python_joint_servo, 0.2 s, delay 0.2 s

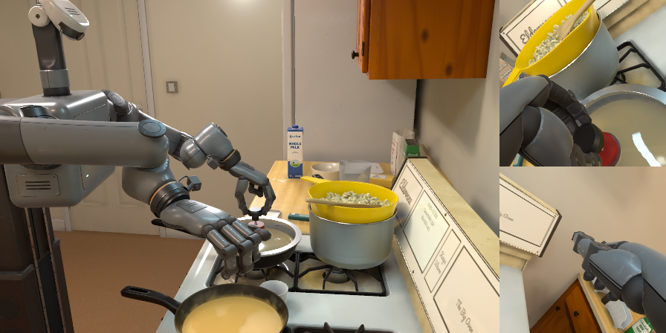R joints 110 121 -115 127 -143 62 -96, 504 -468 1164, 31 -26 -91, 71 -58 41, 0, tips 66 95 79, 27 81 104, 6 85 110, -16 79 105. L joints 43 40 -56 124 23 -96 77, 524 42 1068, 1 0 -100, -100 -6 -1, 33, tips 17 -22 123, 26 -72 125, 6 -71 124, -14 -43 56. Torso joints 770. Base. Camera 568 -1065 1507, -5 96 -28, 100 4 -3
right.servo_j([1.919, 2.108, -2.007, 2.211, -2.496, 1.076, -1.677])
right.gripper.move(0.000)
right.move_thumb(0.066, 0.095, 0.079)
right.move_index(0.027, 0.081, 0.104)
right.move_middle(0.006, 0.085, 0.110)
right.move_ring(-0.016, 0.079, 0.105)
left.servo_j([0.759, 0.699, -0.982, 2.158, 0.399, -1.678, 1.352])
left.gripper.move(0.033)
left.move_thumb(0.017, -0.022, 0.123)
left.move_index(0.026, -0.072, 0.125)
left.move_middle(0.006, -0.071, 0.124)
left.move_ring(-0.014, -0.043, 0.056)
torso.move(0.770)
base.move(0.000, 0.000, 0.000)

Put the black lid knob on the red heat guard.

left.servo_j([0.747, 0.703, -0.990, 2.155, 0.386, -1.663, 1.353])
left.gripper.move(0.018)
left.move_thumb(0.018, -0.032, 0.121)
left.move_index(0.025, -0.065, 0.123)
left.move_middle(0.006, -0.067, 0.123)
left.move_ring(-0.013, -0.043, 0.056)
